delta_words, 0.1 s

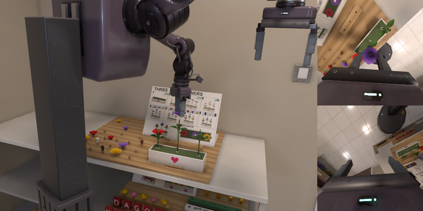R 314 65 659, 0 100 0, -70 0 71, 110. L 104 356 1081, -1 100 0, 29 0 -96, 48. Base. Camera 622, 1 29 96, 100 -3 0

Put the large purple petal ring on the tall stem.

R right 0 tipaway 0 L down 17 tipaway 0 close 1 B500500500
